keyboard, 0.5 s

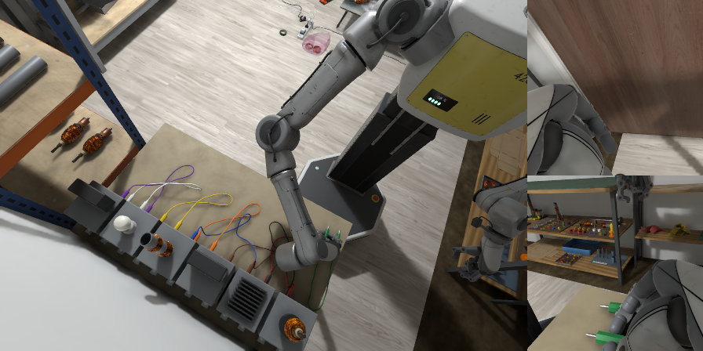R 293 915 178, 22 78 59, 93 0 -36, 1, tips 17 37 122, 19 63 124, 7 47 80, -11 43 71. L 711 872 78, -21 98 -2, -11 0 99, 13, tips 16 -30 122, 18 -71 124, 7 -47 80, -11 -43 71. Base. Camera 1720, 7 92 39, 100 -8 0

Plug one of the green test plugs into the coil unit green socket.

R> x1 thumb 1 20 -11 index 4 -18 -13 middle 0 1 -5 ring 1 0 -4
